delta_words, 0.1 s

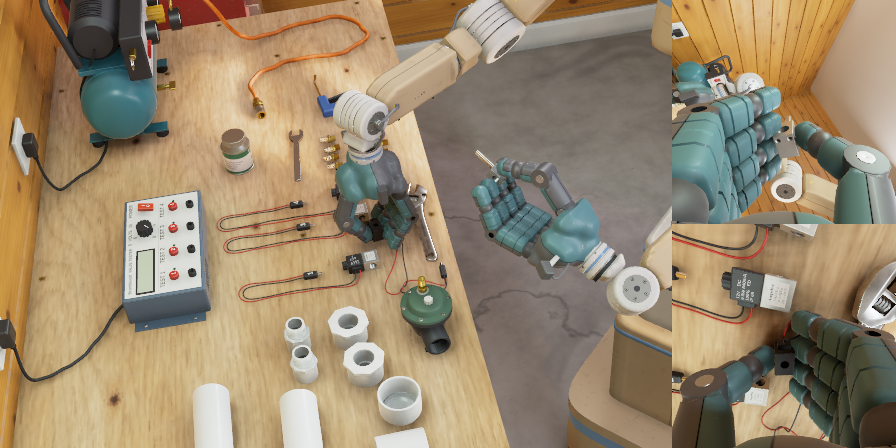R -84 1428 1489, 1 100 0, 94 -1 34, 14, tips 0 -21 179, 43 18 184, 14 18 184, -14 18 184, -43 18 184. L 135 1189 1322, -69 -43 58, 48 -87 -7, 12, tips 0 24 179, 43 -14 183, 14 -14 183, -14 -14 183, -43 -14 183. Camera 2359, -8 69 72, 99 11 0

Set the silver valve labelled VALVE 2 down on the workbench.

R down 5 tipaway 0 close 14t500538479i500482493m500482493r500482493l500482493 L right 0 close 12t500478492i500511496m500512495r500516492l500511496
